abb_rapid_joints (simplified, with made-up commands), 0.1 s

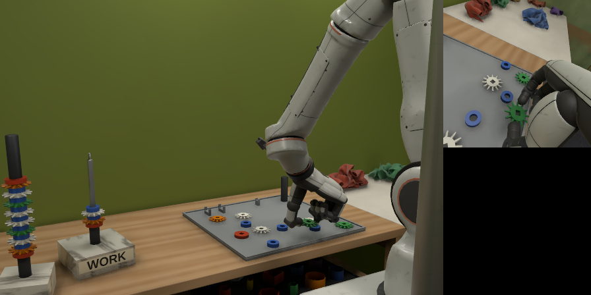R joints -10 6 138 -75 54 137, 493 -73 39, 26 0 -97, 2 -100 0, 22, tips 24 37 154, 24 97 156, 9 63 95, -14 59 85, -31 58 77. Torso joints 460. Base. Camera -384 588 448, 89 -42 -19, -43 -90 -1
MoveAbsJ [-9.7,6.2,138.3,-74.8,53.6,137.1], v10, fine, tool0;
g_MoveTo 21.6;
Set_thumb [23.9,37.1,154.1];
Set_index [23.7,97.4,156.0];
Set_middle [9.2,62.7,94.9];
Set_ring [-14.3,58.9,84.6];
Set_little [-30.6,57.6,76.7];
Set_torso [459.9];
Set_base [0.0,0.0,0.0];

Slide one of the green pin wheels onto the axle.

MoveAbsJ [-9.8,6.1,138.2,-74.6,53.7,136.8], v10, fine, tool0;
g_MoveTo 18.3;
Set_thumb [24.0,39.8,153.2];
Set_index [23.7,95.4,156.0];
Set_middle [9.2,62.7,93.9];
Set_ring [-14.7,59.2,84.6];
Set_little [-29.7,57.6,75.9];
Set_base [0.2,-0.2,0.0];
